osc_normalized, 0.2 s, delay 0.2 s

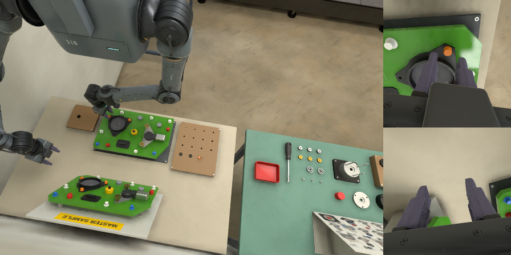R 370 -285 152, 0 0 -100, -99 15 0, 54. L 78 -129 87, 0 0 -100, -97 25 0, 29. Base. Camera 540 354 1135, -40 -1 -92, -15 99 5

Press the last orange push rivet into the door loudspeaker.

[0.000, 0.000, 0.000, 0.000, 0.000, 0.000, -0.14, 0.072, 0.273, 0.016, -0.004, 0.001, 0.061, 0.37, 0.000, 0.000, 0.000]
